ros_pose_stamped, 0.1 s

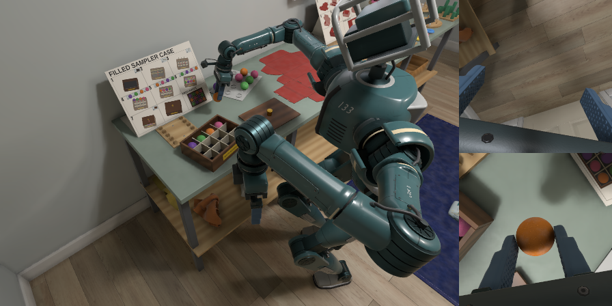R 469 -426 110, 24 5 -97, 19 -98 0, 42. L 408 274 268, 0 0 -100, 0 100 0, 110. Base. Camera 473 682 842, -2 -70 -71, -100 7 -4
right_pose: {position: {x: 0.4695, y: -0.4256, z: 0.1099}, orientation: {x: -0.988, y: -0.093, z: -0.123, w: 0.014}}
right_gripper: {position: 0.0422}
left_pose: {position: {x: 0.4083, y: 0.2738, z: 0.2682}, orientation: {x: 0.000, y: -1.000, z: 0.002, w: 0.001}}
left_gripper: {position: 0.1100}
base: {forward: 0.0000, left: 0.0000, turn_left: 0.000}

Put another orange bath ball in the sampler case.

right_pose: {position: {x: 0.4854, y: -0.3706, z: 0.1090}, orientation: {x: -0.984, y: -0.149, z: -0.100, w: 0.018}}
right_gripper: {position: 0.0369}
left_pose: {position: {x: 0.4084, y: 0.2738, z: 0.2681}, orientation: {x: 0.000, y: -1.000, z: 0.002, w: 0.001}}
base: {forward: 0.0002, left: 0.0001, turn_left: 0.000}
